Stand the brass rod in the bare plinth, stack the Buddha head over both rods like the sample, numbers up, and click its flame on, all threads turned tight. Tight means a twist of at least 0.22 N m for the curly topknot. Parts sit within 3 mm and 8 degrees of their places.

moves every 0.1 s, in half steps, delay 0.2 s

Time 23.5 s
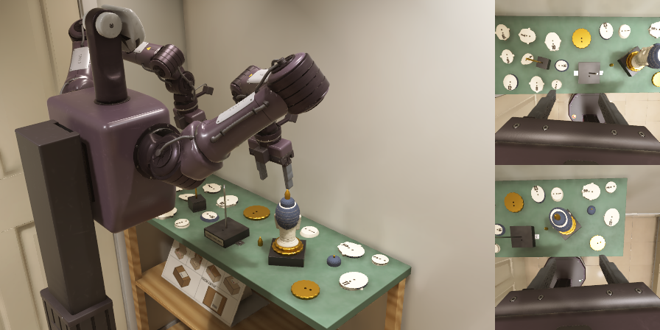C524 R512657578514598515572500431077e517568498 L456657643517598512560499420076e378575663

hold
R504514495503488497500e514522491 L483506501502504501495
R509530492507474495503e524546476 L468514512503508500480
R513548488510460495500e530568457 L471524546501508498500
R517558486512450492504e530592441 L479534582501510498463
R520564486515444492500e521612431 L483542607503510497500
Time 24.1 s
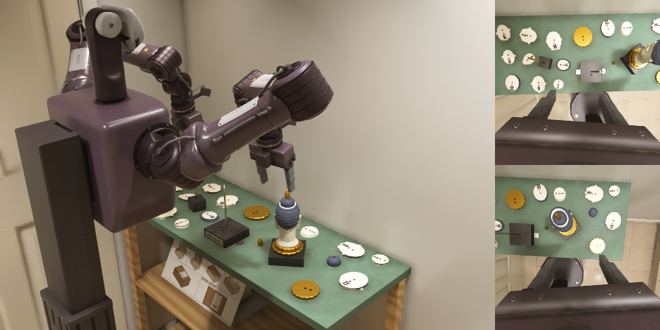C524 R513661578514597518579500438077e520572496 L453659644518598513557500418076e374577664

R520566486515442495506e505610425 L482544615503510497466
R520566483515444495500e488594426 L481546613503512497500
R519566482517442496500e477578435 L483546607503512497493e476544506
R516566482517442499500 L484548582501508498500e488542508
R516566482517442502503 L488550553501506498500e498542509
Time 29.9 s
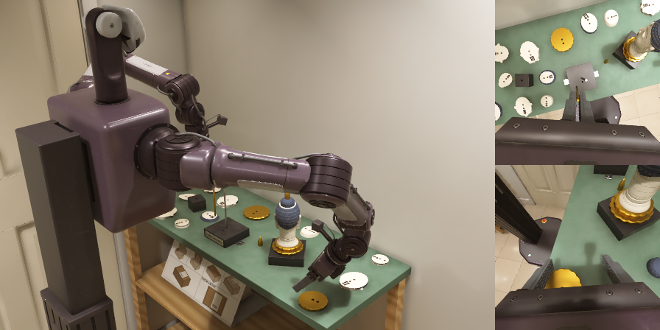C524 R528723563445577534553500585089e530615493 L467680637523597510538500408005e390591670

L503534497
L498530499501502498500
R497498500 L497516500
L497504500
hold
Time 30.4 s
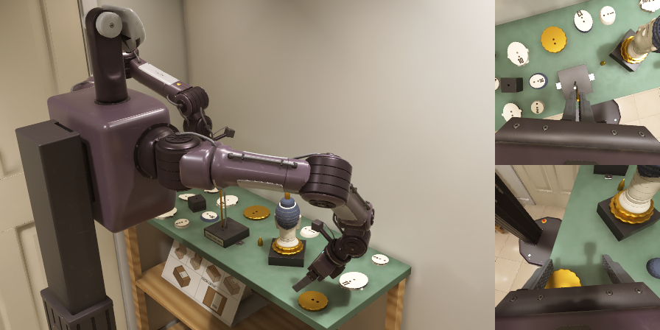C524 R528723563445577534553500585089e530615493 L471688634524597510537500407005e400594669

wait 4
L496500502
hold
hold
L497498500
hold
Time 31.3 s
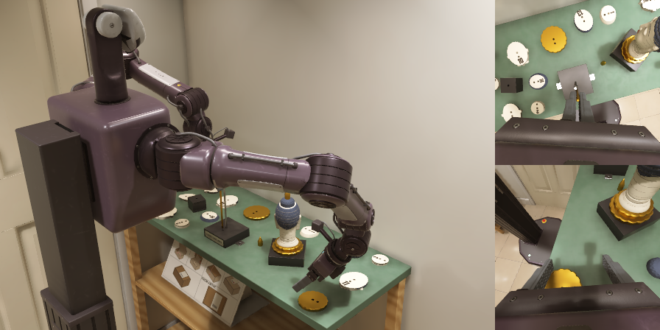C524 R528723563445577534553500585089e530615493 L471689634524597510537500407005e399595669

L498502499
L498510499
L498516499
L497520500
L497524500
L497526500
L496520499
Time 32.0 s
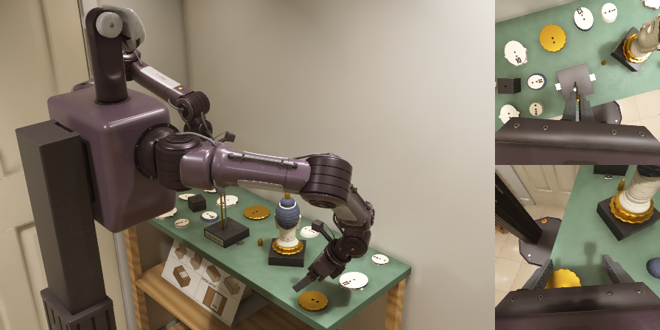C524 R528723563445577534553500585089e530615493 L471692634524597510537501407005e400597669

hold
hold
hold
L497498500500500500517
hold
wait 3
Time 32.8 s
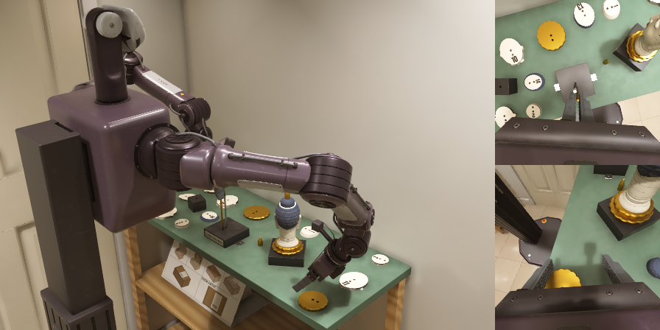C524 R528723563445577534553500585089e530615493 L471696634524597510537500407005e401599670

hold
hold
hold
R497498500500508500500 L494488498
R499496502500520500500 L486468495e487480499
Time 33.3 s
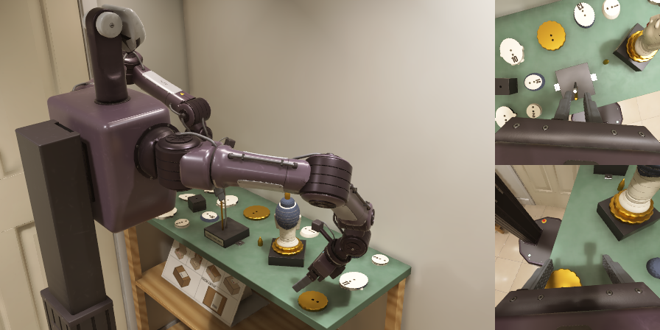C524 R528723563445577534553500585089e530615493 L471696634524597510537500407022e401599670

R501496498498536499500 L477442493498500499503e472466499
R503494500498550499500 L470422492
R504494498497558497500 L493426515501504496522
R506494500497562497500 L535454554505508491500
R509496502497562497500 L568480586505512488540
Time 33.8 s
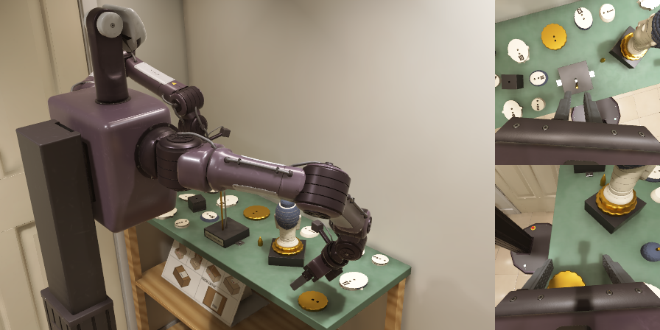C524 R529723563456577546573501569089e527616482 L467684633525596509537500407022e395593670

R510496501498562499500 L582500598505514486531e496514505
R510496498498562499500 L582522595504516483535e507520504
R508494494498562499500 L577546588506516481500
R505494491498562499500 L563572574504516480517
R505494491496562499500 L549596556504516480500
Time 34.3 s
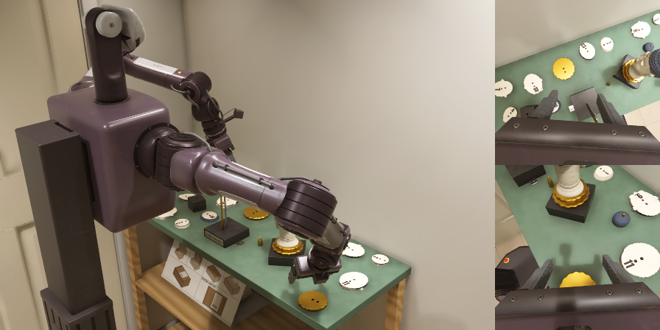C524 R532722563490579560599501516089e517617467 L484680654537593510526500404078e392594670

R507496492497562500500 L537610543503514481506
R507496492497560500500 L529614533502514483500
R506496490497560500500 L522602524503512484503e524558497
R505494488497562500500e518506521 L514584515502508489500e527546494
R505494486497562500500 L508564507501504493500
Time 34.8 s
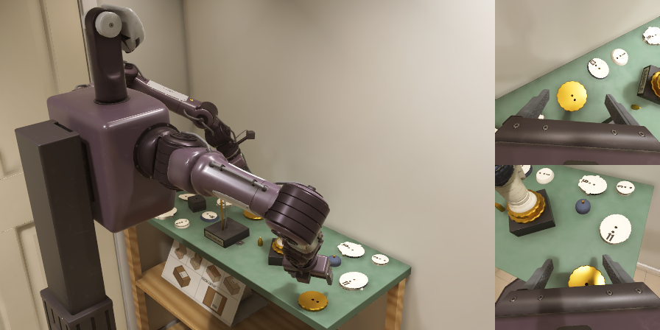C524 R534721561524581553591500458089e514617463 L498706669552585506512499401101e396610672

R506494487499562502500 L502548501
R502498486497560503500 L498532499
R502496489497556503500 L498514499
R501496487497554503500
R502496486497552503500
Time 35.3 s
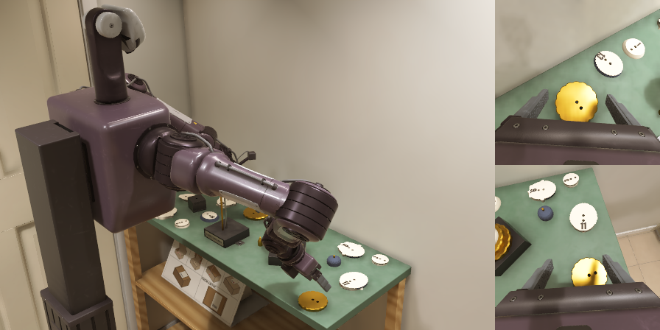C524 R536720557548583530552501415089e520619470 L501723672557582504508500400104e401619670

R502496486499552502500
R501496487499552502500
R498498487497556503500e527532600
R496498486497554503500e529486618
R498496487496550502500e529450618
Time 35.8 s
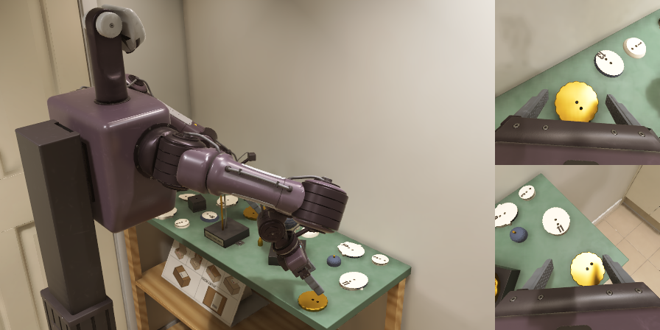C524 R536719554554584504506502400089e528627488 L501723672557582504508500400104e401620670

R500492484496548502500e518440601
R499492483497552503500e507448583
R497492482499558502500e499462571
R493494483500562503500e498470554
R492496485500564503500e497478543
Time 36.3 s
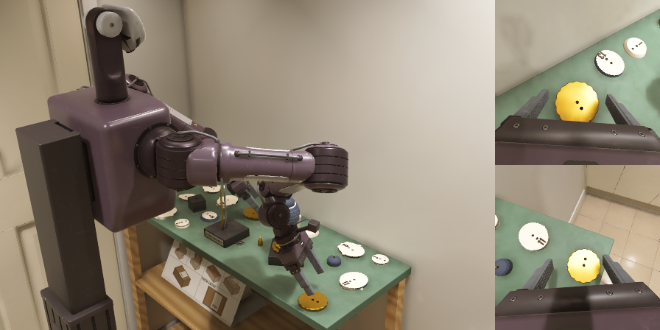C524 R536718551548585479458501409089e533617515 L501723672557582504508500400104e401619670

R492500488500560503500e498484533
R492506491502552501500e495484530 Le507498498
R495520493502536501500e495488527
R498530496502520501500e495506527
R497524497
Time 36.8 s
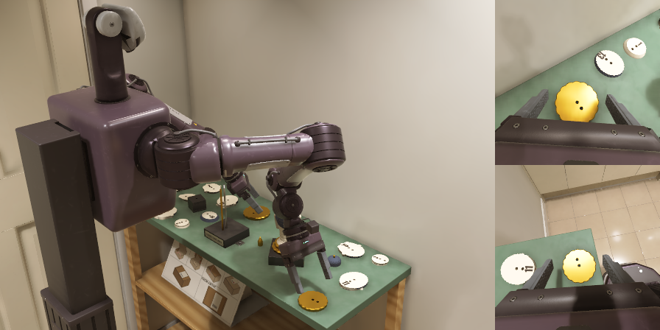C524 R534718548528586458416500445089e532610525 L501723672557582504508500400104e401619670

R497510497
hold
hold
hold
hold
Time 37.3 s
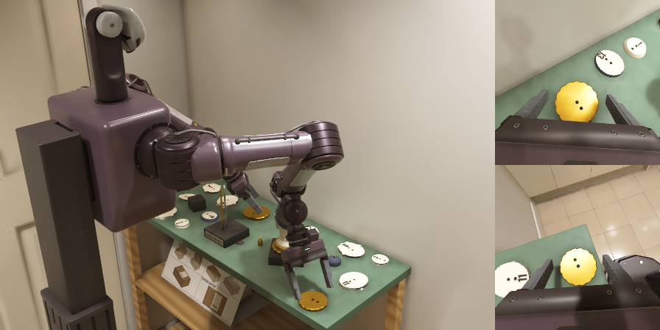C524 R534723547523587456412500453089e532611528 L501723672557582504508500400104e401619670

hold
L500498497
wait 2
L498516496
L498532496
L498536499
L498530499
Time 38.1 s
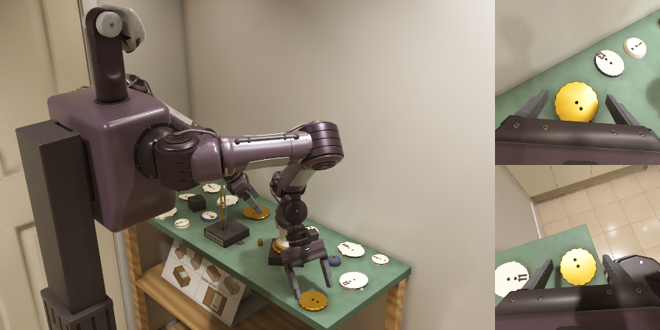C524 R534723547523587456412500453089e532611528 L501725671557582504508500400104e402620670

L497518497
hold
L498498499500502500493
hold
hold
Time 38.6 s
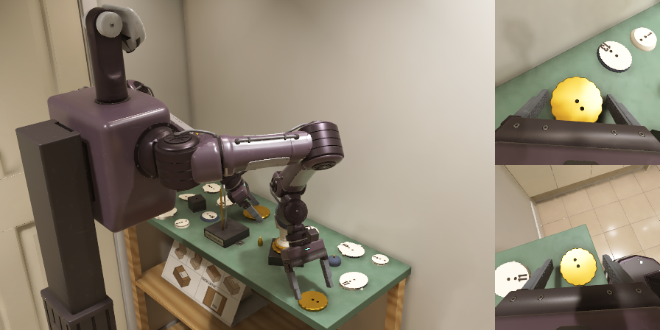C524 R534723547523587456412500453089e532611528 L501731671557582505508500400104e404624669

hold
hold
L498498499500500500493
hold
L498498499501500498493
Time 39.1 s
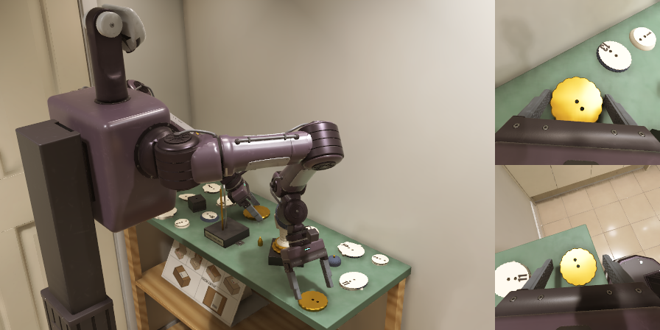C524 R534723547523587456412500453089e532611528 L501731671557582504507500400097e404624669

hold
hold
hold
hold
R498490499500514500500 L497478497
R496482499500528500500 L495454496
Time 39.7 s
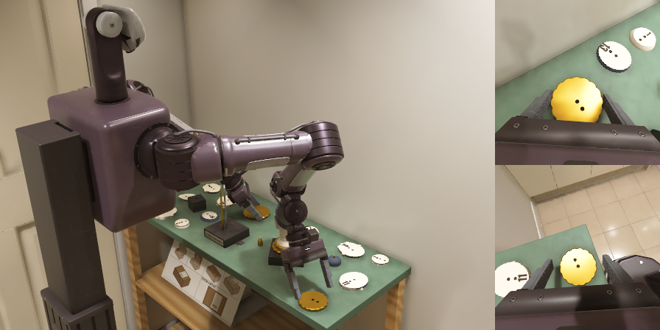C524 R534723547523587456412500453089e532611528 L501731671557582504507500400091e404624669

R496480499500536500500 L492426491
R497486497500540500500e498494509 L487408481e485476508
R497506497500530500500e496496520 L479396469500502500500e458448511
R497522500500514500500 L470390461
R497518500500506500500 L469388457
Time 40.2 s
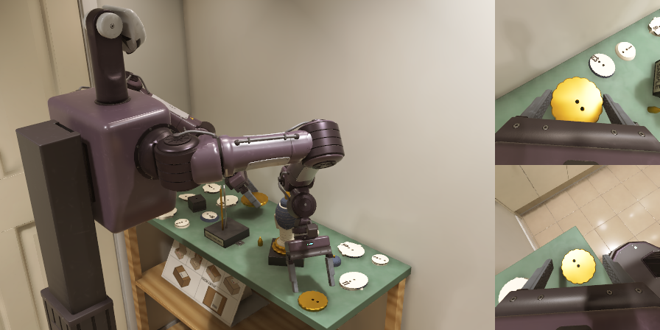C524 R534720547510587451402500480089e532610528 L499714668557582505507500400091e397617671

L466392454499502502500e457452500
L461396445499504502500e459450496
L456406435
L448436426500502500500
L444464422500502500500
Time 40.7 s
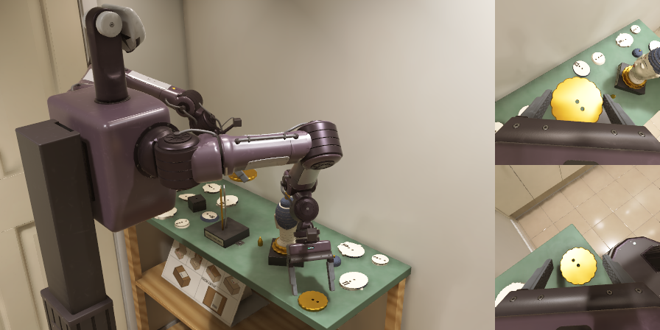C524 R534723548508586450401499484089e531612530 L489685655557582503505500400091e383602672

L450492433
R498500499 L462508449500502500500
L478520468
L489524482
L494516492
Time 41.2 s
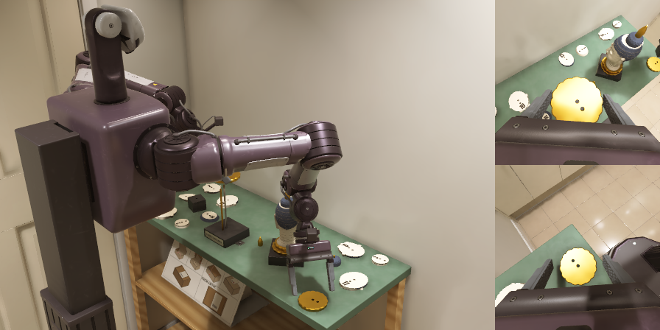C524 R534723547508587450401500484089e531612530 L477680638558582502503500400091e374600671

hold
hold
hold
R500516497 L500498497500510500500
R500532497 L498500496500518500500
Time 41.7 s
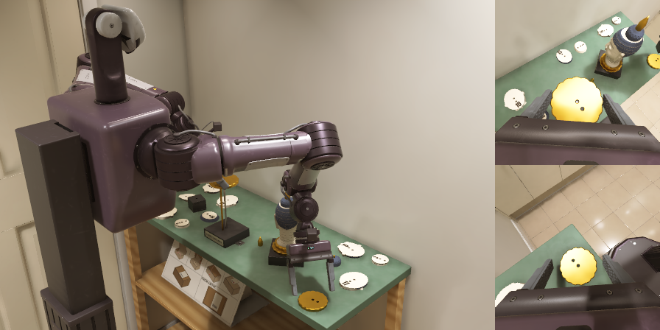C524 R534723548508587450401500484089e531612530 L476683637557582502503500400091e374602671

R497536497 L498504496500520500500e493498499
R498530499 L498508496500518500500
R500516497 L500510497500512500500
R498504499 L500510497
L498510499
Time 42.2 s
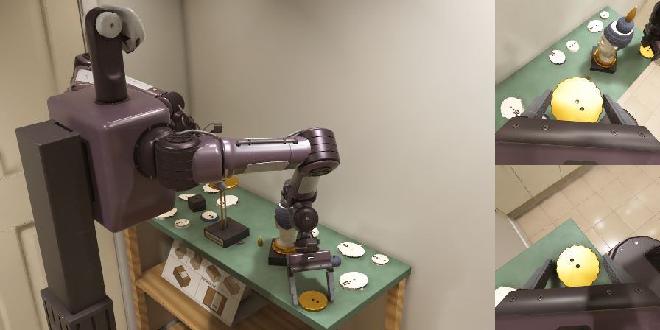C524 R534731547508586450401499484089e531617532 L476685637557582494488500401091e373602671

L498508499
L498504499
L498502499
L498502499500494500500
L498500499500488500500
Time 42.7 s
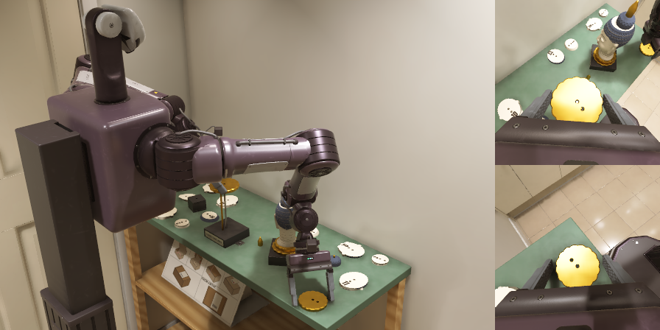C524 R534731547508587450401500484089e531617532 L477687637557582493487500401091e373603671

L497500500500482500500
L497504500500478500500
L497502497500484500500
hold
L498498499
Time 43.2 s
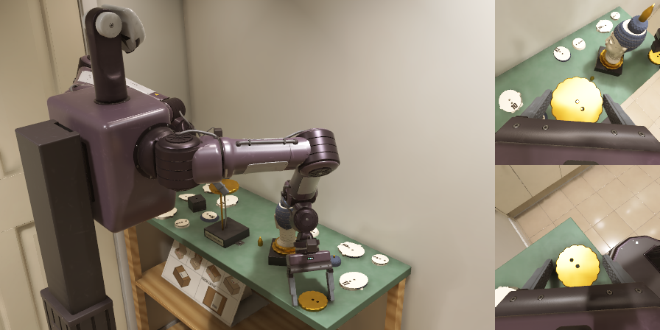C524 R534731547508587450401500484089e531617532 L476688637557582501502500400091e375604672

hold
R498500499500500500493 L498502499
L498518499
L498540499
L498564499e520528504
L498582499e524538505
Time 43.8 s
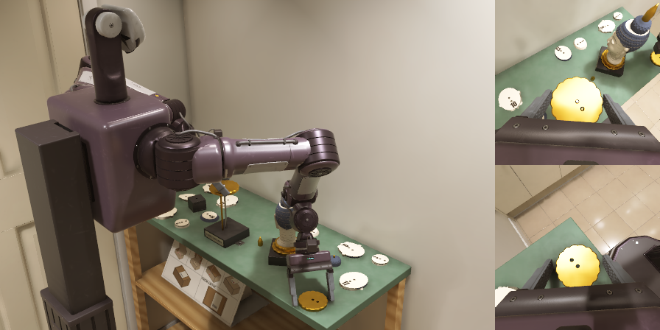C524 R534731547508586450401499484089e531617532 L476690637557582502503500400091e376604672

R500498497500500500493 L498590499e519554503
L497590497e518556500
R497498497500500500493 L498580499
L498564499
L497544497
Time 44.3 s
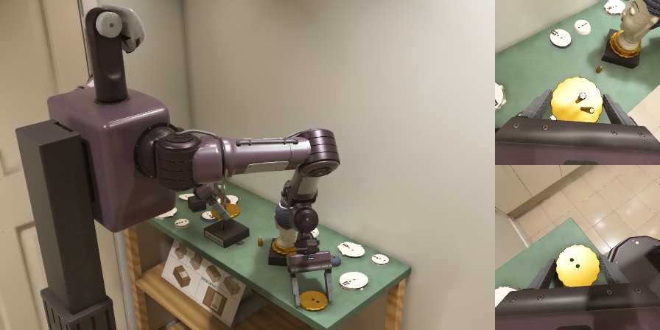C524 R534731547508586450401500484078e531617532 L476712637557582501503500400091e381616673

L497526497e505522497
L498512499e500518497
L498502499e504506498
Le502498501
hold
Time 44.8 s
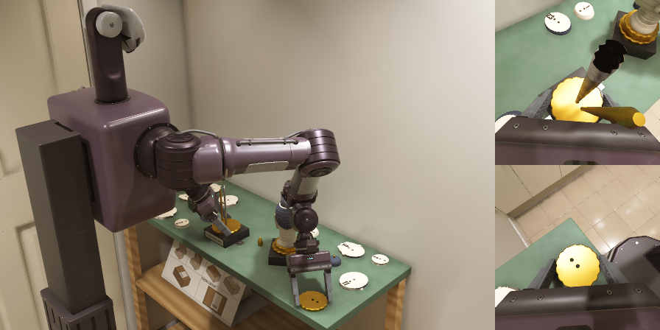C524 R534731547508586450401499484077e531617532 L476724637557582502503500400091e384623672

hold
L498498499500500500513
hold
hold
hold
R498496499501498498500 L496496499
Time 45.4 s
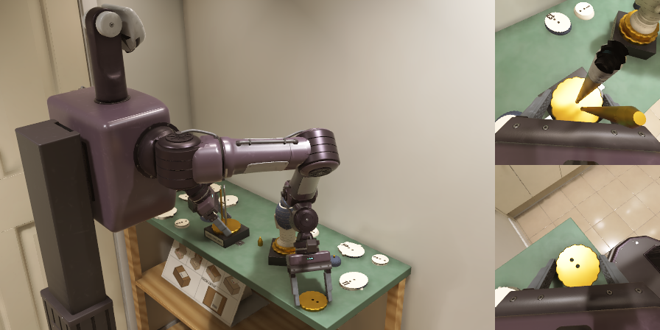C524 R534731547508586450401499484077e531617532 L476724637557582501503500400095e384623672

R500476500501492498500 L486480498
R499452502500484500500e503464500 L472462499500500500497
R489440512500466500500 L455444503
R479440524500448500500 L440436514501502498500
R473452534498440499500 L425440538500506497500e370480472
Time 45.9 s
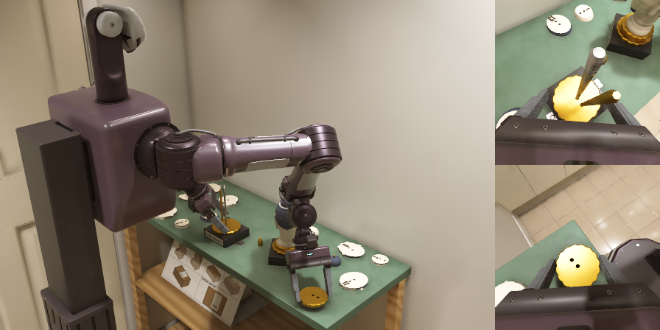C524 R534726548511587452403500477077e531613531 L474719637557582501503500400104e379620672

R471464539498440499500 L419450562498508496493
R470470540500438500500 L424462585500510494500
R470472540500438500500 L440470599501510493493
R470474540500438500500e484472534 L462482610500510494500
R470472540500438500500 L487492619500512494493
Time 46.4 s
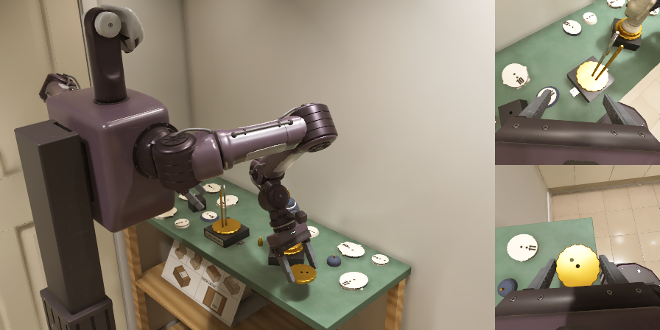C524 R527714557535587465429500430077e529603537 L454705650560580498497500400094e346615662

R469472542499438502500 L506502622501510496500
R466472542502440501500 L517508618500510497493
R466470539502440501500 L520508611498510496500
R466472539500438500500 L520506599500508494493
R465472541500438500500e490472502 L512508574
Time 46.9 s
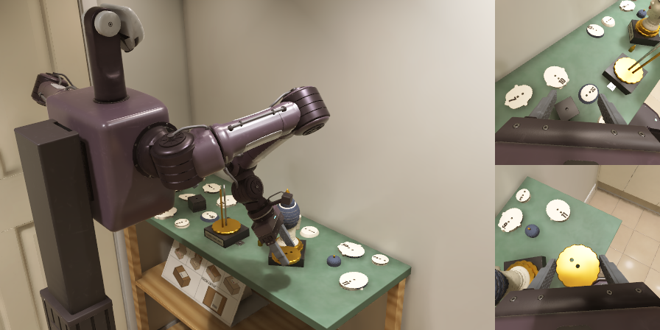C524 R518706569549587490481500402077e525596543 L451704683563577491487499401073e345613662

R462470541500438500500e492468493 L508508549501502498493
R460470540502438501500e497468479 L504504522501502498500e525498511
R459470538502440501500e513488461 L500500503503500500493
R459470538502438501500e530520438
R460472540502438501500e531528431 L500496497500500500493
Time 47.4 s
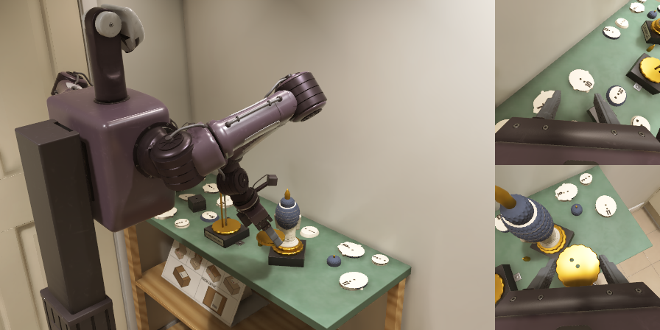C524 R508699581546587519540499408077e523587542 L454706701565575487482499402059e357614668

R462472538500438500500
R459470538500436500500 L501498498500500500497
R457470540502436501500
R454470537502438501500
R456470536502438501500
